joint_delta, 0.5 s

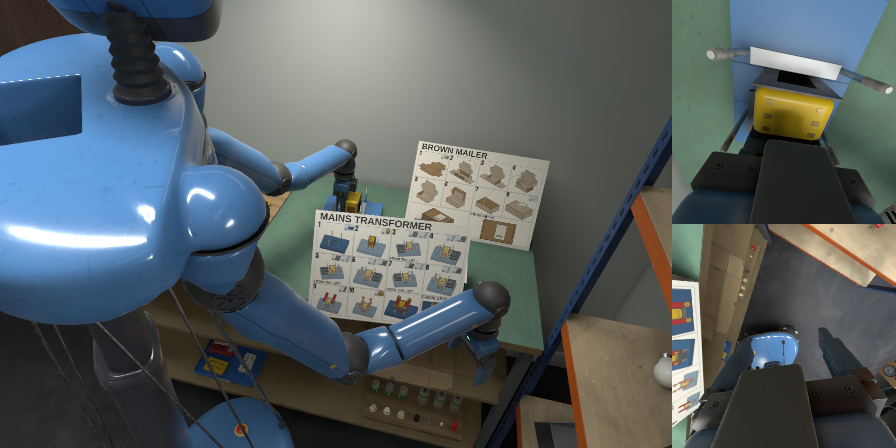R joints 3 27 81 0 -108 -3, 590 -241 982, 0 0 -100, 0 -100 0, 94. L joints 28 38 49 0 -87 -64, 581 482 905, 0 0 -100, -58 -81 0, 38. Torso joints 784. Base. Camera 34 -693 1936, 31 69 -65, 93 -38 4

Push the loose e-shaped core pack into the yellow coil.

R500500501500499500500 L525468589501442476500
